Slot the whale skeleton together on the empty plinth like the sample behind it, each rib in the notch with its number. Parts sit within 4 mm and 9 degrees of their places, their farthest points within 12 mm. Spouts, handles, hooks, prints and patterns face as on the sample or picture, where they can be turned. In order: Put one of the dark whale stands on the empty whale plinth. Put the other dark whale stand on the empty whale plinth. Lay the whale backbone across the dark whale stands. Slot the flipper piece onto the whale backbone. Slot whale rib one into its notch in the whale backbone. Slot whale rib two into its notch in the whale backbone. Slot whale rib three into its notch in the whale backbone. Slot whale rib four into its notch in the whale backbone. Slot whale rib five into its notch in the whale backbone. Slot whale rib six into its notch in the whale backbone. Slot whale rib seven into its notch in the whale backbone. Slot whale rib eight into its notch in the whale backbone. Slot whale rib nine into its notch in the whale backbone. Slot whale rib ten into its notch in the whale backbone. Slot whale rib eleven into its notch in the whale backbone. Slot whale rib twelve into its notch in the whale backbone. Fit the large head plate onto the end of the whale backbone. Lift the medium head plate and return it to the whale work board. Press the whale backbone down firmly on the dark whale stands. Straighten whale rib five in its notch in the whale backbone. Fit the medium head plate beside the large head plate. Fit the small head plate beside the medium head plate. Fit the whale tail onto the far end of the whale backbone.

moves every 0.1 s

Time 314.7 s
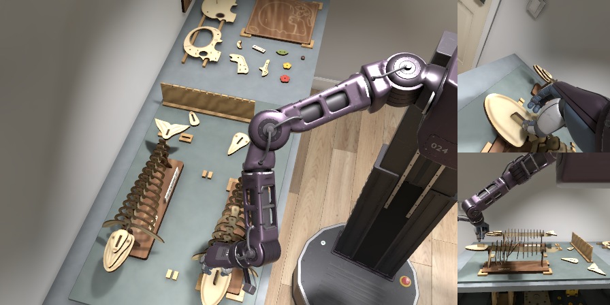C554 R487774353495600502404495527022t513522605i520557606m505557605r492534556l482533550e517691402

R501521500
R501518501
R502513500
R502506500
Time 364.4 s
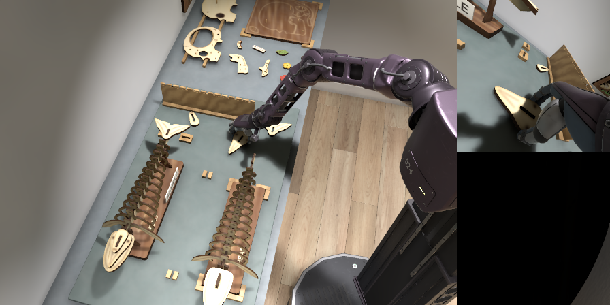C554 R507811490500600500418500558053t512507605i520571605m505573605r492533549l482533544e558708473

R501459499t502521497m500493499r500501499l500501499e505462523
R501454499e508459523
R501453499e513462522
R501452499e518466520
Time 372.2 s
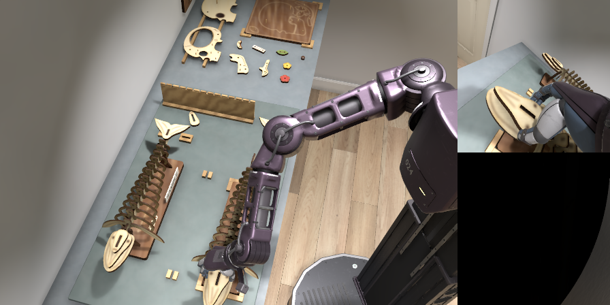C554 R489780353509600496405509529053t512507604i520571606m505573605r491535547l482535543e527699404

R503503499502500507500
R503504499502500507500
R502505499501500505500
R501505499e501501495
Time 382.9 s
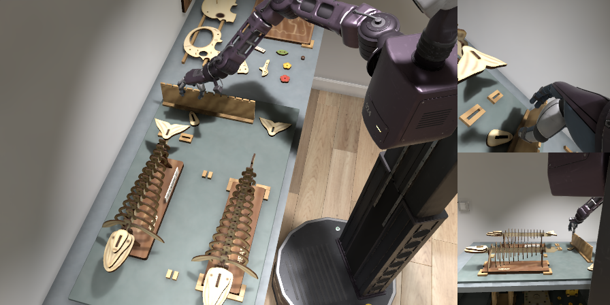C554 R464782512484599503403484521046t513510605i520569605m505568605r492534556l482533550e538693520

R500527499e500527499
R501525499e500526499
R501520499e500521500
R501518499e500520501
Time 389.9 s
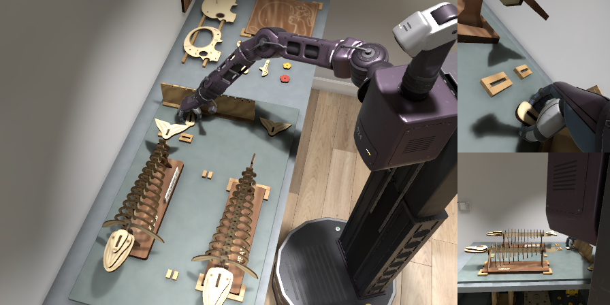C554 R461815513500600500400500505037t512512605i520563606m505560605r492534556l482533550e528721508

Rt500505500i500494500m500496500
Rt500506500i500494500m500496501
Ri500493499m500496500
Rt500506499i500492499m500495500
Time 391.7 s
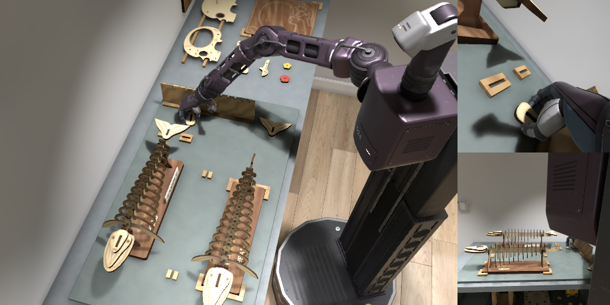C554 R460814513500600500400500505026t512518604i520558605m505555605r492534550l483534545e528719509

R502469499
R501460500r500501499l500501499
R501455500
R501452499t501517496i499491498
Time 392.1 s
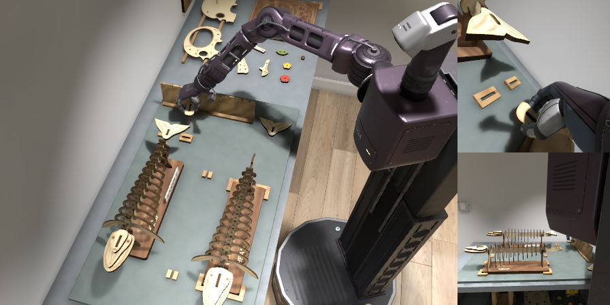C554 R460797513500600500400500505027t513517605i520558605m506555605r492535548l482534543e530705515

R502454498t501519495i499490498m499492497r499501499l500501500e520477520
R502454498t501521494i499489497m499491496e524485521
R502454498t501519495i499490497e524492520
R502458498t502521494i498489497e522497517
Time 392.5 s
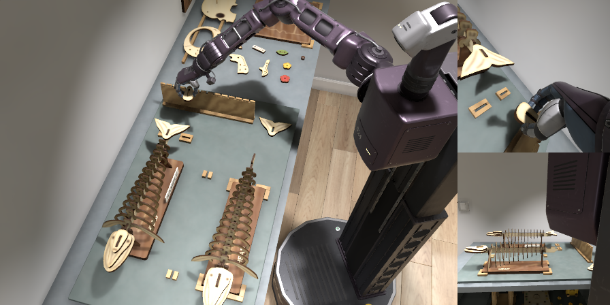C554 R460778513500600500400500505026t512518604i520557605m505555605r491536547l482535543e540698524

R501465499t503522494e517500512
R501474499t502519495i499491497m500492497e512500508
R501483499t502515497i499492498m500494498e506500504
R501492499
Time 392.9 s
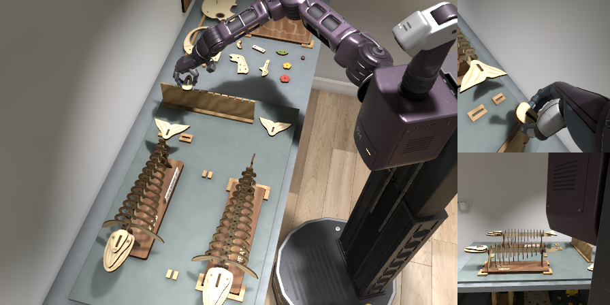C554 R461767513500600500400500505026t512518604i520557605m505555605r491536547l482535543e545698527

hold
hold
hold
B501502504
B506508514
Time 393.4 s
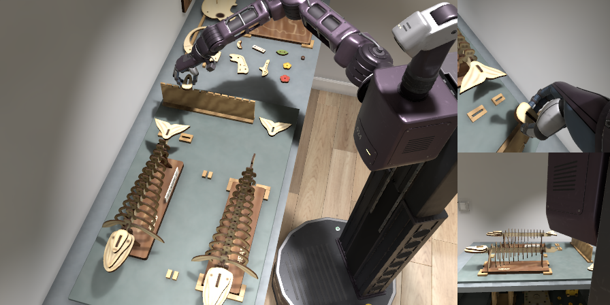C554 R460766513500600500400500505026t513517605i520558605m505555605r491536547l482535543e545698527

B512516530
R498499495 B518524545
B522530558
B525535567
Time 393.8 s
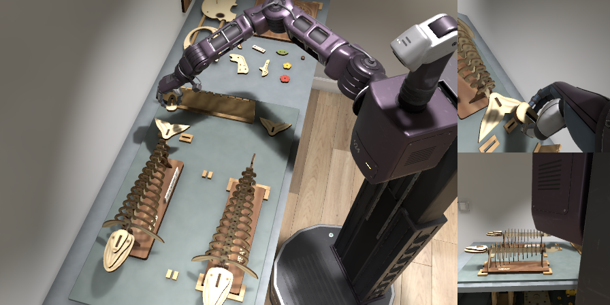C554 R447766484500600500400500493026t513517605i520558605m505555605r491536547l482535543e528698508

B527538572
B527539572
B526537569
B523534563
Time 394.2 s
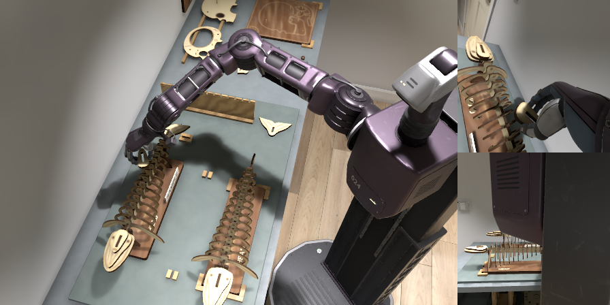C554 R431766429500600500404500472026t513517605i520558605m505555605r491536547l482535543e506698470

B519527552
B515520539
Rt500516496 B509511523
hold
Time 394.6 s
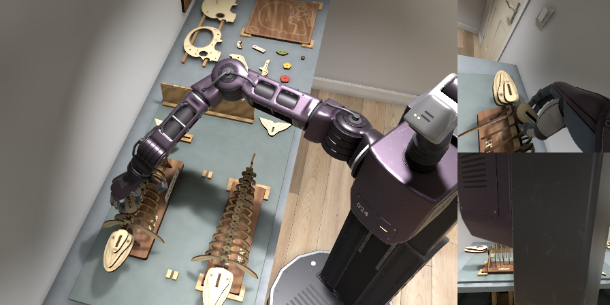C554 R427766397500600500408500461026t512517604i520558605m505555605r491536547l482535543e497698447

hold
hold
R502499498500499500500
hold
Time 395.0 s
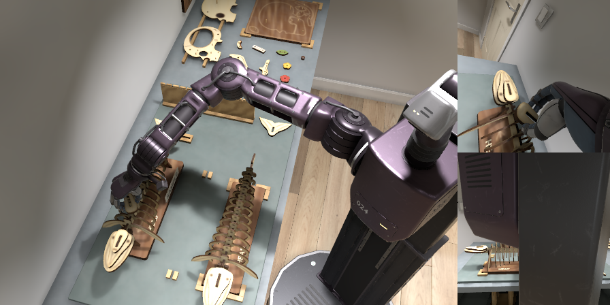C554 R427766398500600500408500460026t511518604i520558605m505555605r491536547l482535543e497698447

hold
hold
hold
R503499499500498500500
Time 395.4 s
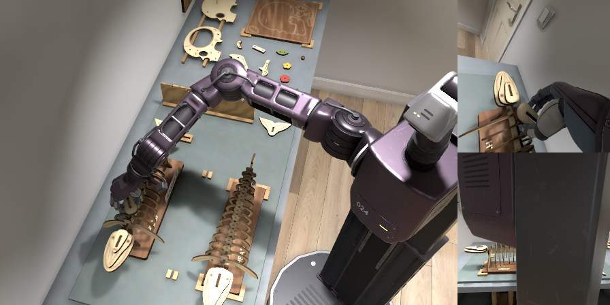C554 R427766397500600500408500460026t511518604i520558605m505555605r491536547l482535543e497698447

R506499496500495500500
R510499493500490500500t502515496m500493497
R513499491500487500500
R516499489500484500500
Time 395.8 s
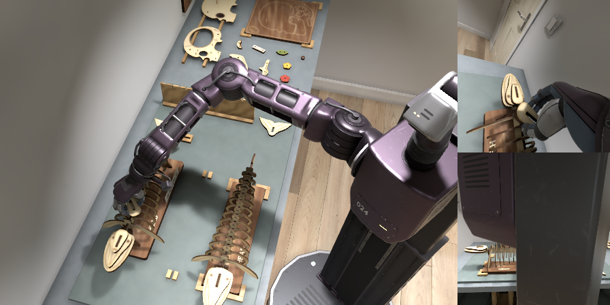C554 R430766395500600500414500449026t512518604i520558605m505555605r491536547l482535543e498698448

R518499488500482500500
R518500488500481500500
R518500488500481500500
R518499488500481500500
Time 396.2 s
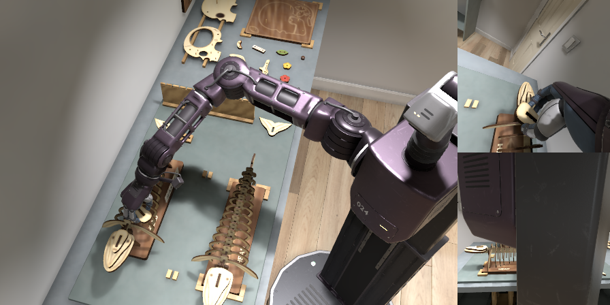C554 R436766391500600500428500430026t512518604i520558605m505555605r491536547l482535543e499699450

R518499488500481500500
R518499487500481500500
R518500487500481500500
R518500487500481500500
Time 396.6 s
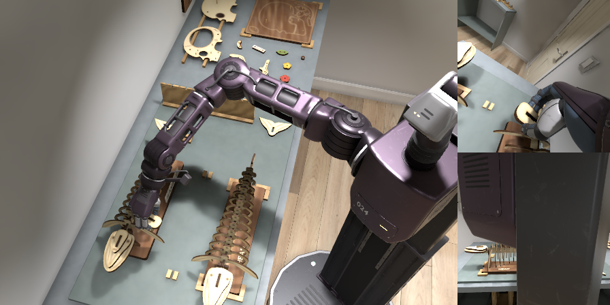C554 R444766385500600500453500412026t512518604i520558605m505555605r491536547l482535543e499700450

R518500488500480500500
R518499488500480500500
R518499488500481500500
R518499487500481500500
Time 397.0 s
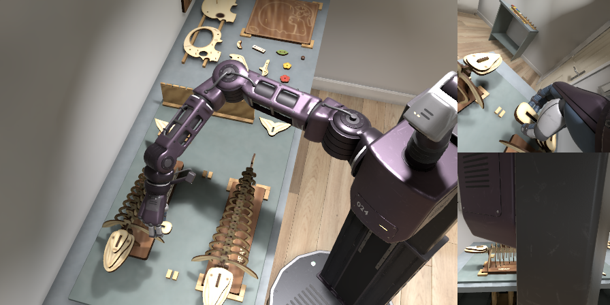C554 R451766380500600500479500402026t512518604i520558605m505555605r491536547l482535543e498701448

R518499487500481500500
R518499488500481500500
R518500488500481499500
R518500487500481499500t503516497
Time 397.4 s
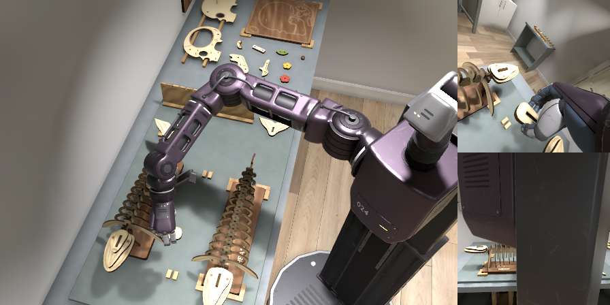C554 R458766375500600500507500400026t512518604i520558605m505555605r491536547l482535543e496701445

R517500488500482500500
R518499488500481500500
R518499488500481500500
R518499487500481500500e493498487
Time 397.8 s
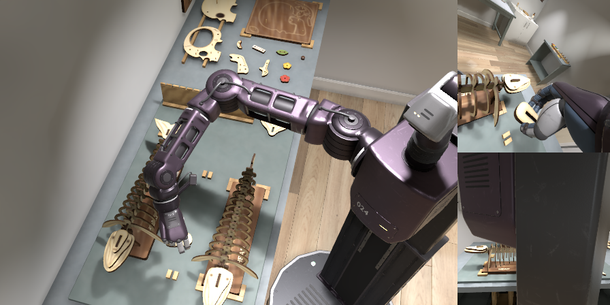C554 R465766370500600500534500406026t513518604i520558605m505555605r491536547l482535543e493702441

R518499487500481500500
R518499488500481500500t500516497
R518500488500481500500
R518500488500481500500
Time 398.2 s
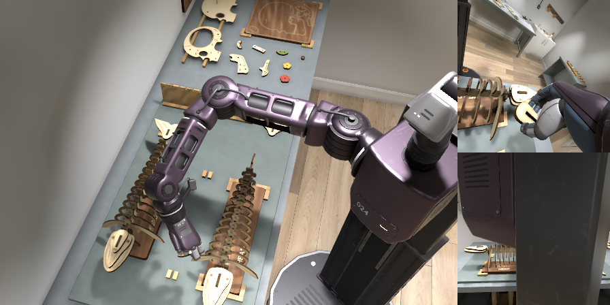C554 R472766365500600500558500419026t513517605i520558605m505555605r491536547l482535543e491702435

R518499488500481500500
R518499488500481500500
R518500488501481500500e494497482
R518500488501481500500e494496479
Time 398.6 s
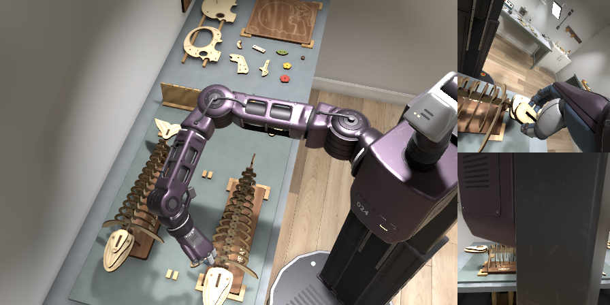C554 R479766361500600500578500438026t512518605i520558605m505555605r491536547l482535543e488702428

R517499487500481500500e495495481
R518500488500482500500
R518503488500482500500
R516512489500483500500
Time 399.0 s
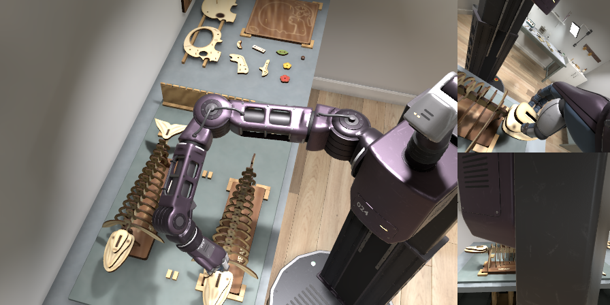C554 R486767355500600500592500461026t512518605i520558605m505555605r491536547l482535543e486701420

R512521491500487500500
R508522495500492500500
R504516498
R502508500
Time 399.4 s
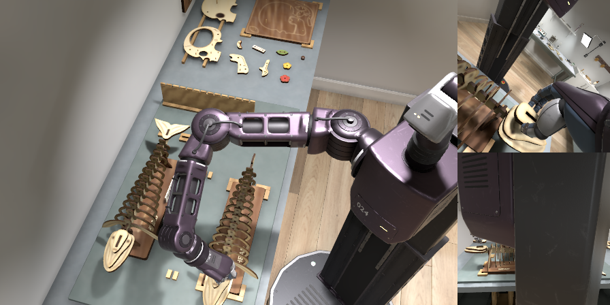C554 R489775353500600500596500474026t512518605i520558605m505555605r491536547l482535543e486706414

hold
hold
R502504499502498501500
R503508498504497503500
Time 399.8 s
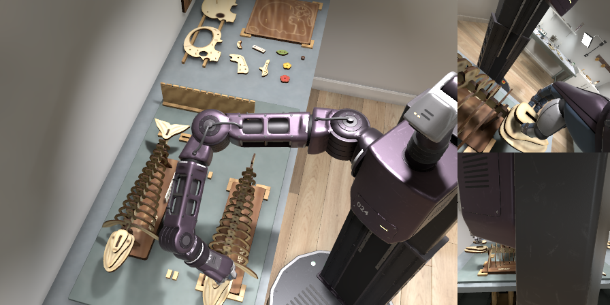C554 R489776353499600501597501475026t512518605i520558605m505555605r491536547l482535543e486706413

R504509498505498506500
R504507499504499508500e499493493
R503505500503500509500e499493496
R503504500502500509500e500495499
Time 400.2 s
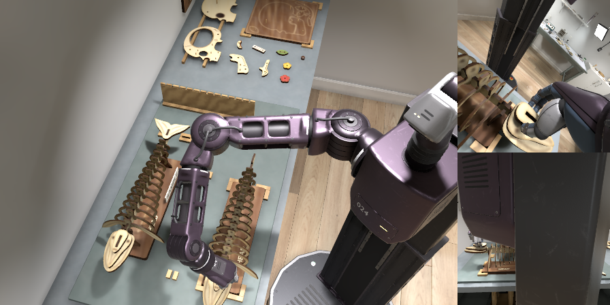C554 R490779353489599507597512477026t512518605i520558605m505555605r491536547l482535543e485705410

R502502499501500506500e500497500
R501502499
R500502500
R499501501t501517496i500492498m499494499
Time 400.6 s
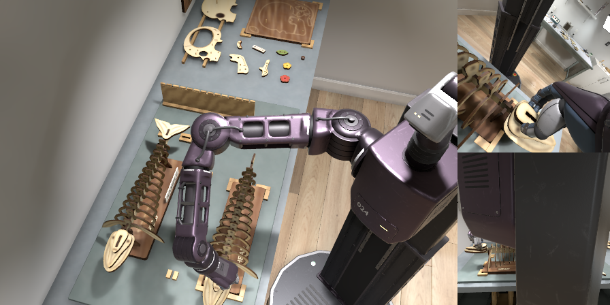C554 R490780353484598508596517477026t512517605i520557605m505555605r491536547l482535543e485704410

R499501501500500499500t501516496
R499501500499500498500t501518495i500491498m500493498
R499501500t502520495m500492497
Rt502522494i498489497m500491496
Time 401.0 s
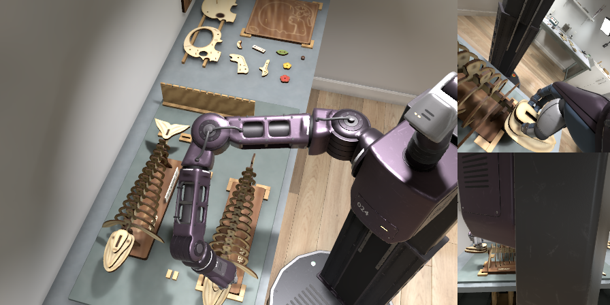C554 R489780353486599507596515477026t512518604i521558606m505555606r491536547l482535543e485705410

Rt502521494
hold
R501501500501500500500
R500501499504500498500
R500501499506499495500
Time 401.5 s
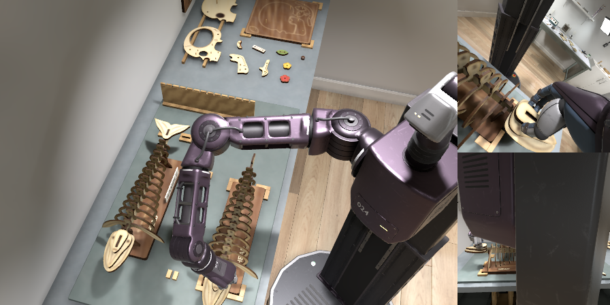C554 R489781353487599509596515477026t512518604i521558605m504555605r491536547l482535543e485705409

R499502499504499493500
R500503500501500493500
R500504500
R501505500500500498500
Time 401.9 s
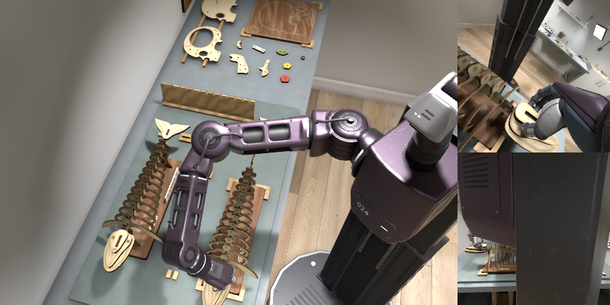C554 R489781353495599512597508478026t513518604i521558605m504555605r491536547l482535543e485707406

R501504500500500499500
hold
hold
R501503500503500499500
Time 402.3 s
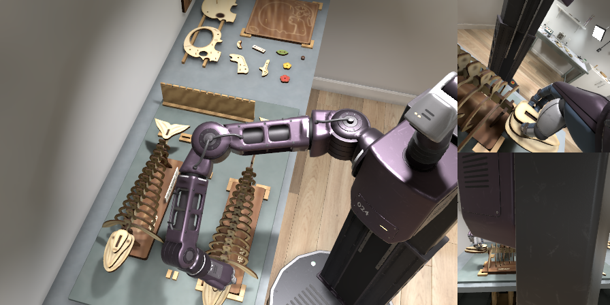C554 R489782353496599511597507478026t513518604i521557605m504554604r491536547l482535543e485708406

R501503499507500498500
R501503499509500497500t501522494m500493498e501499482
R501503499509500497500
R501503499507499498500
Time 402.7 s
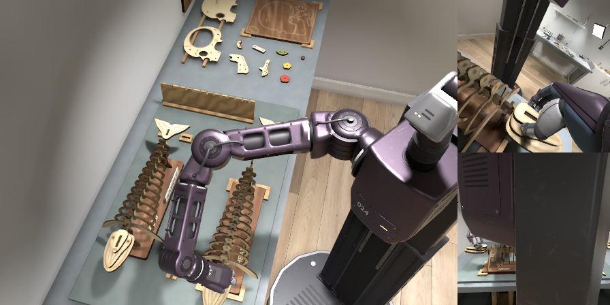C554 R489782353499598522598505479026t513518604i521557605m504554604r491536547l482535543e486708400

R502504499505499498500e502500488
Re501499492
R501505500
hold
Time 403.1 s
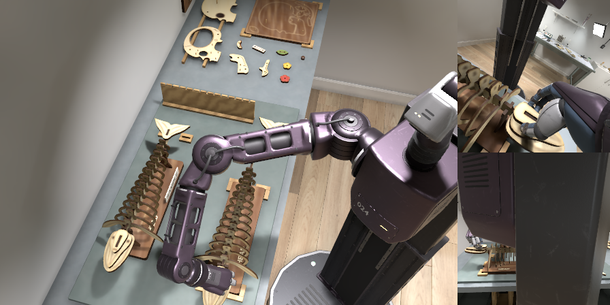C554 R489782352501597525598505480025t513518604i521557605m504554604r491536547l482535543e486707396

hold
R501503501t500517496i499492498m500496500
R501501501t500506499i500497499m500498500
Rt500499500i500501500m500501500
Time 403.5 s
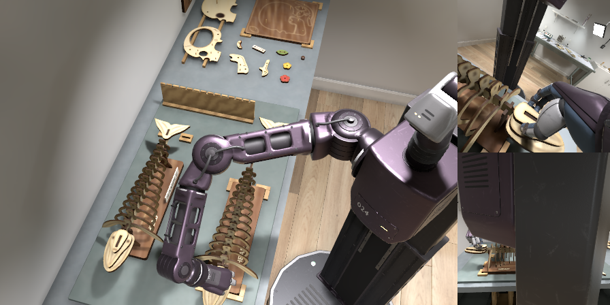C554 R489782352501597525598505480027t513517605i521558605m504554604r491536547l482535543e486707397

R502499500t500497500i500503500m500503500
R501492500496501500500t500495500i500505500m500505500
R500487499492502500500i499506500m500509501r500500503l500498502
R499488498489503501500t500498500r500499503l500499502
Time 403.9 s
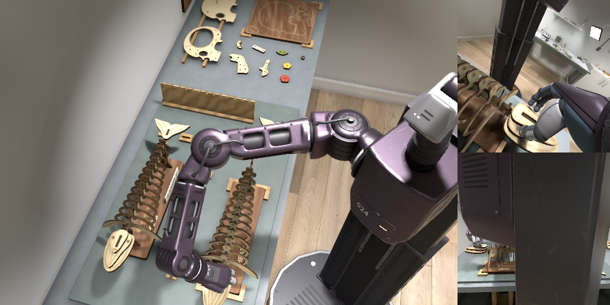C554 R489779352501598520598504478035t513513605i521562605m504559604r491536547l482535543e485706400

R500493498487503501500t500501500m501505501r500498506l501498505
R500496498487502501500t500502500r500499504l500499503
R499497498488502501500r500500503
Rr500500502l500499502
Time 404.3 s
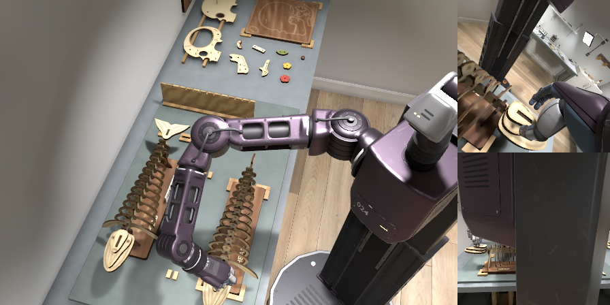C554 R488777351500600501597501474038t513514605i520565605m505564605r491534553l481533547e485705408

R501499499497501500500
Rr500500502l501500502
hold
Rr500500501
Rl500500501
hold
R502500501
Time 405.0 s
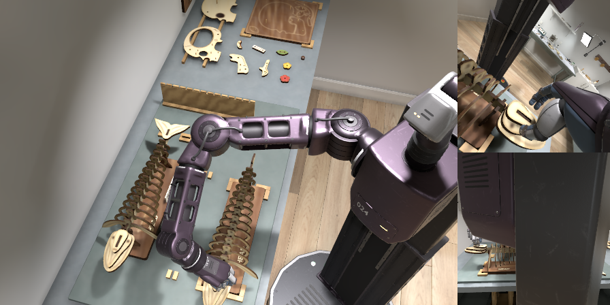C554 R488777351500600500596500473038t513514605i520565605m505564605r491534555l482533550e485706410

hold
hold
hold
Rt500512500i500488500m500488500
R501500500
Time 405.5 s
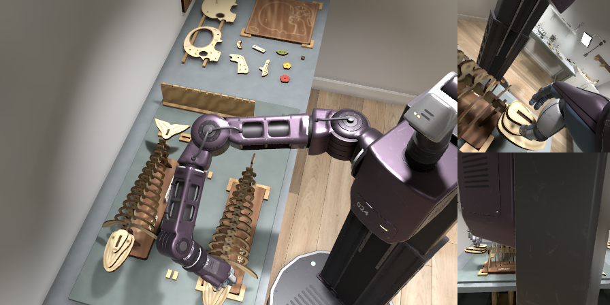C554 R488777351500600500596500474035t513516605i520563606m505562605r491534555l482533550e485706410

Rt500512500i500487500m500488500
Rt500505500
R501500499t499504500i500495500m500496500
Rt500501500i500498500m500499500
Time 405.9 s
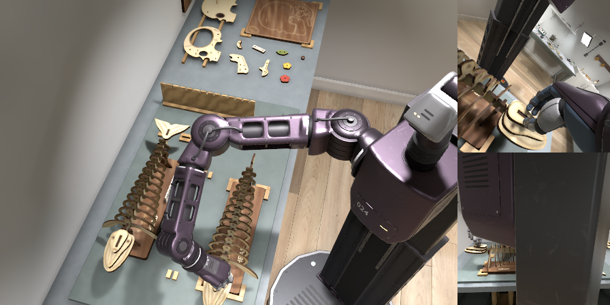C554 R488777351500600500596500473011t513527605i520550606m505550605r491534555l482533550e485706410

Rt500506498i499496499m500496499l501500499
Rt500501500i500499500m500499500l501500500
Rt500502500
hold
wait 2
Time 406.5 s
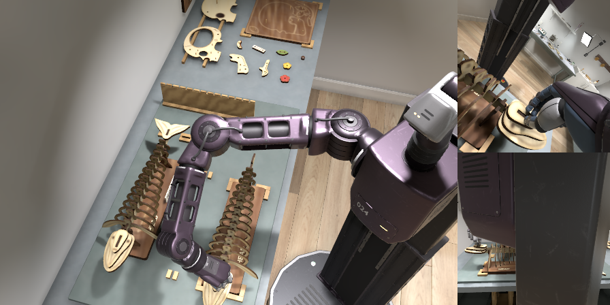C554 R488778351500600500596500473006t513530604i520548606m505548605r491534555l482533550e485706410

R502501500
R502503500
R501504500
R501504500
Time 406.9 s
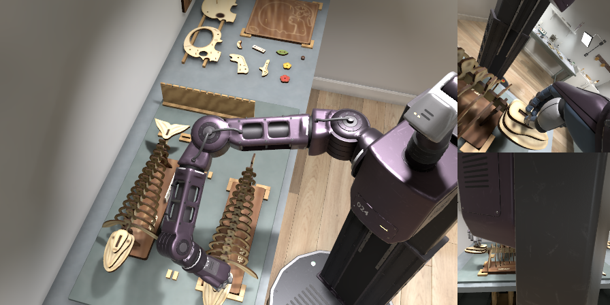C554 R488779351500600500596500473006t513530604i520548606m505548605r491534555l482533550e485707410

R501504500e500498498
R502504500e500499498
R501505500
R501505500i500501500
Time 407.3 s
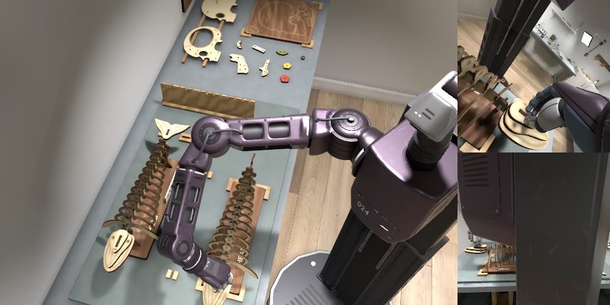C554 R488780351500600500596500473006t513530604i520548606m505548605r491534555l482533550e485706409

hold
hold
R501497500t500487500i500514499m500512500
R501489500t500472499i500525498m500520500
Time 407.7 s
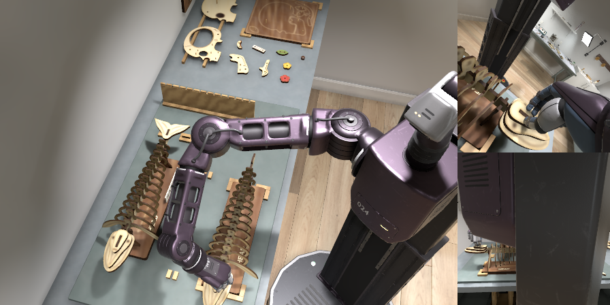C554 R488779351500600500596500474017t513525605i520554605m506554605r491534555l482533550e485706409

R501476500t500465499i499532499m500531500
R502467500t500476499i500523500m500524500
R502470500t500489500
R501479500t500498500
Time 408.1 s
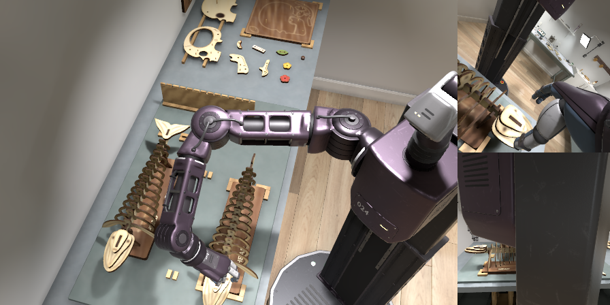C554 R488768351500600500596500474072t513497604i520582605m506581606r491534555l482533550e485701412

R501490500
hold
hold
hold
B499500495
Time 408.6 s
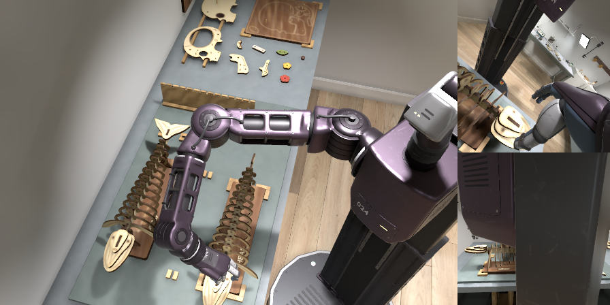C554 R488766351500600500596500473072t513497604i520582605m506581605r491534555l482533550e485700412

B496499485
R502499500 B493498473
B490497463
B488497453
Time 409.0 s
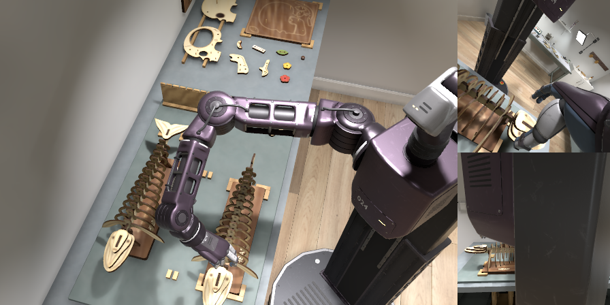C554 R487766363500600500594500465072t513497604i520582605m506581605r491534555l482533550e489700423

B486497444
B484496436
B482496430
B481496424
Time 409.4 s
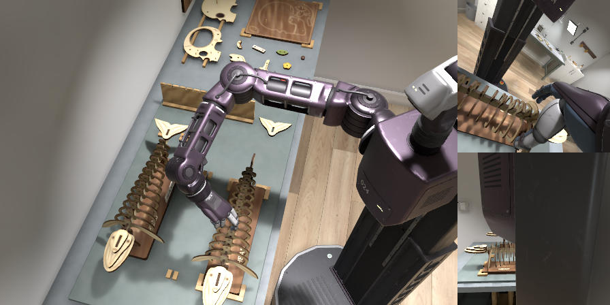C554 R490766391500600500585500448072t513497604i520582605m506581605r491534555l482533550e502700447

B480496422
B479495418
B479495417
B480496419
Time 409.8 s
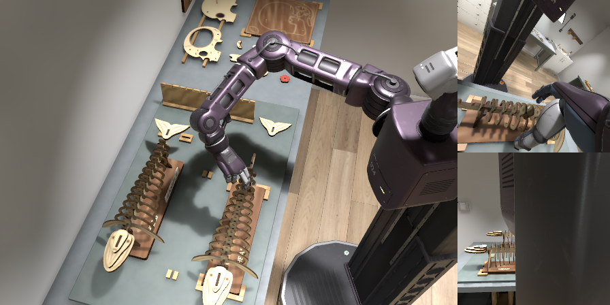C554 R501766424500600500570500429072t513497604i520582605m506581605r491534555l482533550e526700475

B480496422
B481496426
B483496432
B485496439
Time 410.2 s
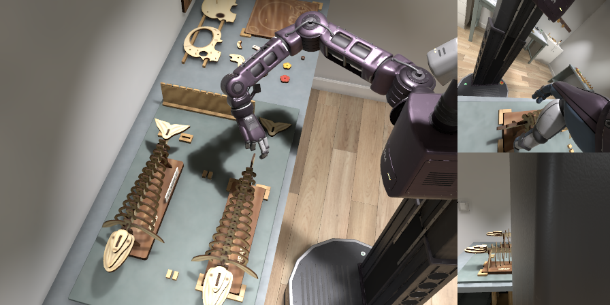C554 R517766450500600500554500416072t513497604i520582605m506581605r491534555l482533550e553700496

B486497446
B488497455
B491498465
B494498476
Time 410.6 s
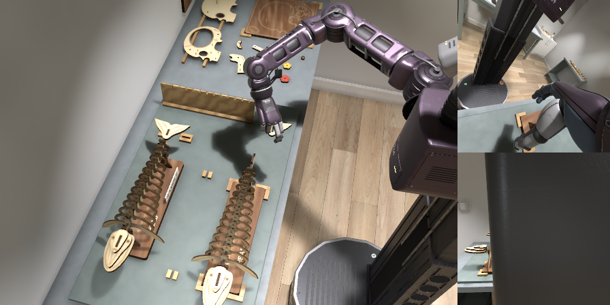C554 R529766463500600500543500410072t513497604i520582605m506581605r491534555l482533550e572700505

R499500499 B497499487
hold
hold
hold
